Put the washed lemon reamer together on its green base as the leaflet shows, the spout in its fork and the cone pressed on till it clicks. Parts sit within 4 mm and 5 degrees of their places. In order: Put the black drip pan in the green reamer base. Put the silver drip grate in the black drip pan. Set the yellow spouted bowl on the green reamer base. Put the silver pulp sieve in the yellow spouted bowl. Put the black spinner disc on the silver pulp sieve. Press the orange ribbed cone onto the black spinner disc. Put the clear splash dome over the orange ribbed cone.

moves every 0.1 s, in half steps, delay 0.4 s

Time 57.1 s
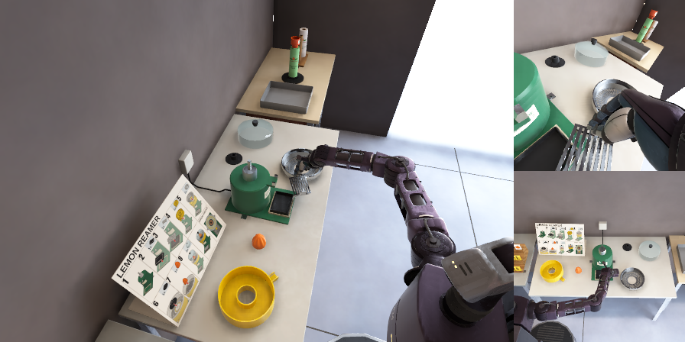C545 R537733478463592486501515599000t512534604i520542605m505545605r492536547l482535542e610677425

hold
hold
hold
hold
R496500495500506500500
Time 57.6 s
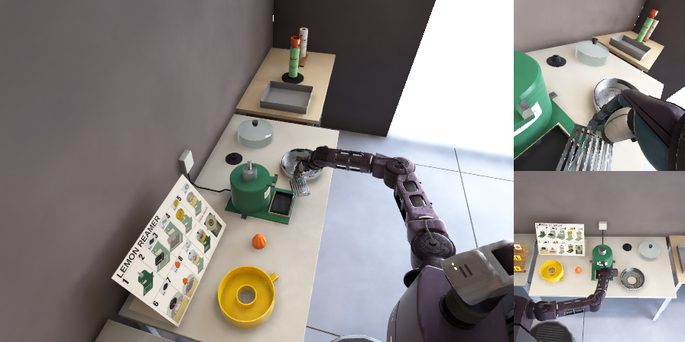C545 R537733478463592486501515599000t512534604i520542605m505545605r492536547l482535542e610677425

R492504495500512500500
R484510492497520501500
R479516492497526501500
R476518490497532501500
R471520489497536501500
R471520489497538501500
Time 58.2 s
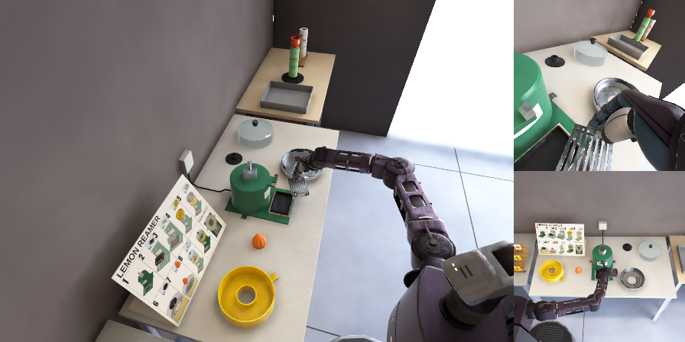C545 R536733478462592488506515599000t512534604i520542605m505545605r492536547l482535542e608678425

R471520489497538501500
R476524490497534501500
R478530491497530501500
R486536491500518500500
R494536494500508500500
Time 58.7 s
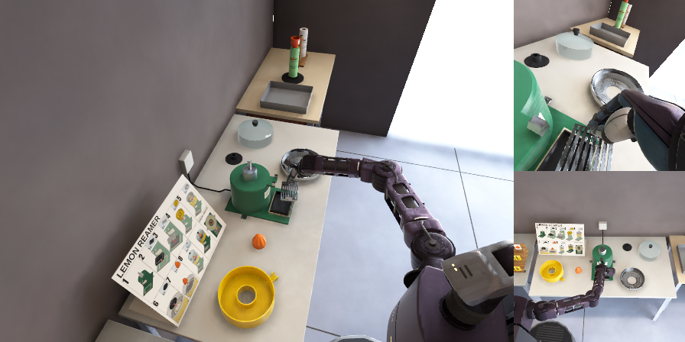C545 R529739476459591497534518592000t512534604i520542605m505545605r492536547l482535542e598681424

R499522497
R501508498
hold
hold
hold
